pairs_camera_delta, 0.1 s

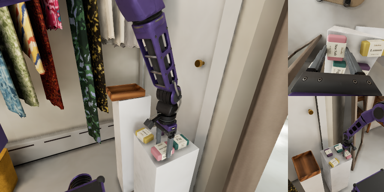R 78 216 523, -2 93 37, -51 -33 80, 54. Camera 1070, 3 -93 -38

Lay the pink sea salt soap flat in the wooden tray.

position x=-9 y=-42 z=-2 rotation rx=+0.3 ry=-9.0 rz=-3.7 grip=-9
